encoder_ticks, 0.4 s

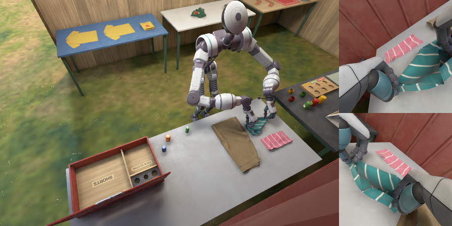R joints 75 36 -68 109 29 -74 56, 711 -36 30, 0 -1 -100, 98 20 0, 0, tips 22 52 151, 30 70 154, 6 68 152. L joints 64 46 -55 113 25 -77 59, 709 178 29, 2 0 -100, -100 -6 -2, 0, tips 22 -51 151, 30 -70 154, 6 -70 152. Torso joints 468. Base. Camera 1280 -1078 1369, -57 25 -78, 39 92 0
2901,2457,1269,3284,2380,1201,2683,0,22,52,151,30,70,154,6,68,152,2775,2567,1421,3332,2333,1173,2724,0,22,-51,151,30,-70,154,6,-70,152,468,0,0,2048

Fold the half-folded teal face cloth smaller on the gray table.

2913,2457,1281,3301,2396,1176,2680,0,24,63,147,29,61,151,6,66,152,2788,2569,1432,3351,2351,1146,2719,0,23,-61,148,30,-62,150,6,-70,152,468,0,0,2048
